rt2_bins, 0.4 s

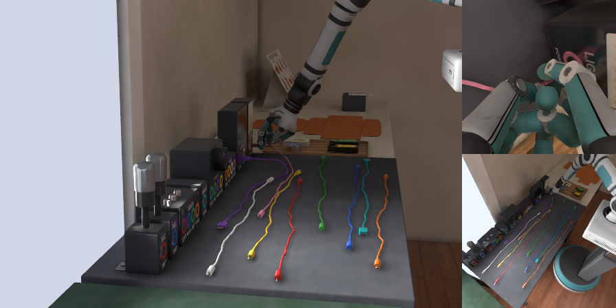R 687 -303 37, 53 -3 -85, 22 -96 17, 17, tips 0 15 123, 13 -6 147, 7 13 146, 16 -12 101, 22 8 79. Base. Camera 359 1984 519, 19 -96 -21, -98 -19 0

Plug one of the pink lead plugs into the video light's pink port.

0 128 128 128 128 128 128 203 128 128 128 134 131 128 133 129 128 128 128 128 128 128 128 128 128 128
